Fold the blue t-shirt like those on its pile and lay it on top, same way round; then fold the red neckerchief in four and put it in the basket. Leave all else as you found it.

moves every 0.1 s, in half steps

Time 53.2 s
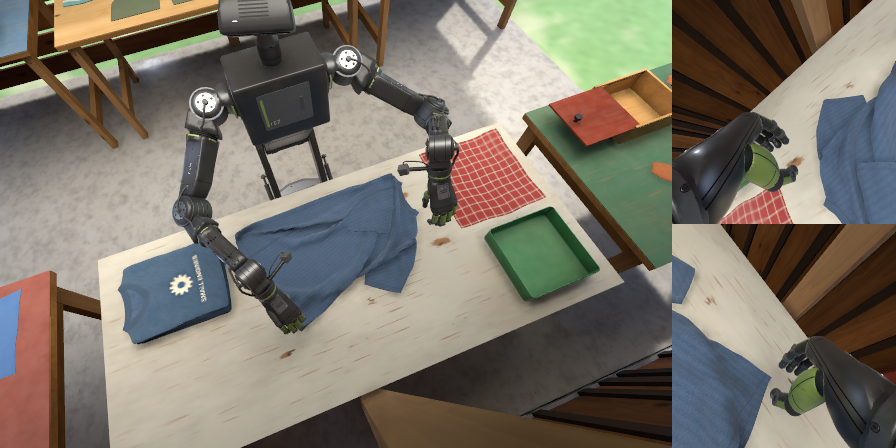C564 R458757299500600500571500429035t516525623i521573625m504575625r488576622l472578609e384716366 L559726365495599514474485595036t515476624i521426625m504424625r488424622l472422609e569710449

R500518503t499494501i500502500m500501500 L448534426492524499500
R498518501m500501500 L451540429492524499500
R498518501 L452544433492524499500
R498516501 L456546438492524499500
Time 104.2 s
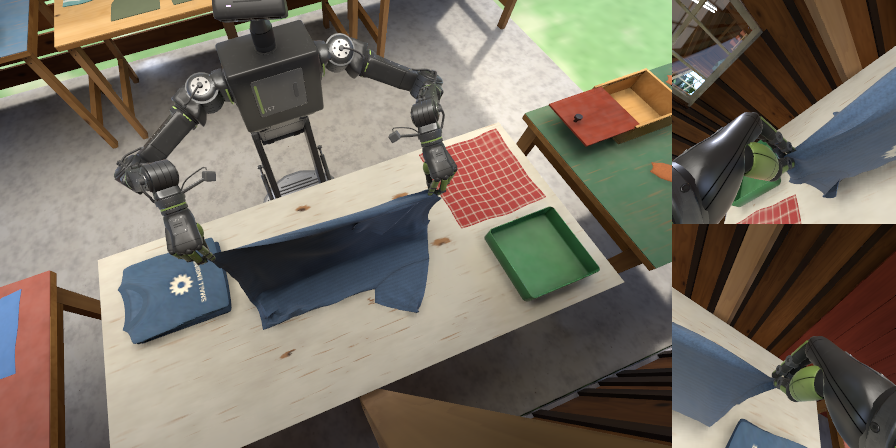C564 R412694322509597477535476409000t517542624i525550626m506544623r490543556l478542551e346697388 L563714380508597477465524591000t515464625i525451625m506449625r490457556l478458551e568708479

R510500471 L512500471 B483500500
R511500473 L511500473 B483500500
R509500474 L512500474 B484500500
R510500471 L512502471 B484500500
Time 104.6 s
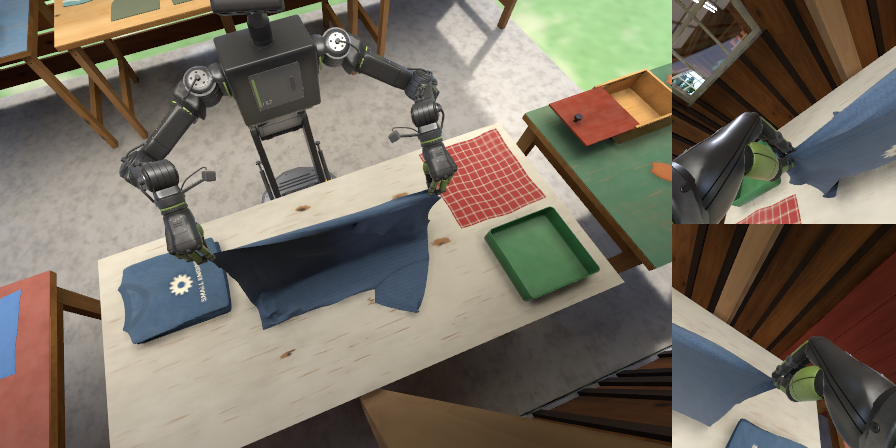C564 R412694322509597477535476409000t517542624i525550626m506544623r490543556l478542551e348697392 L563714380508597477465524591000t515464625i525451625m506449625r490457556l478458551e564709480

R510500471 L512500471 B484500500
R510500471 L512498474 B484500500
R509500474 L511500475 B484500500
R508500475 L511500475 B485500500
